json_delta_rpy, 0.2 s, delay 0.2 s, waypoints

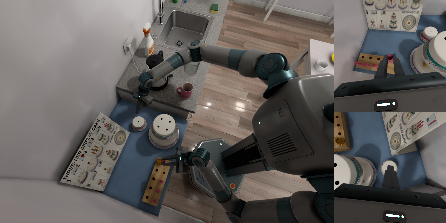R 670 -363 209, 33 29 -90, 66 -75 0, 0. L 544 -21 225, 64 -13 -76, -21 -98 0, 18. Base. Camera 568 111 1196, -8 -41 -91, -99 15 2

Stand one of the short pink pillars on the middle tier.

{"right": {"position": {"x": -0.1, "y": -0.2, "z": 0.6}, "rotation": {"roll": 0.3, "pitch": -0.2, "yaw": -0.3}}, "left": {"position": {"x": -7.0, "y": -97.1, "z": 58.2}, "rotation": {"roll": -0.4, "pitch": -0.2, "yaw": -6.0}, "grip": 0.08}, "base": {"forward": 0.2, "left": 0.6, "turn_left": 0.0}}
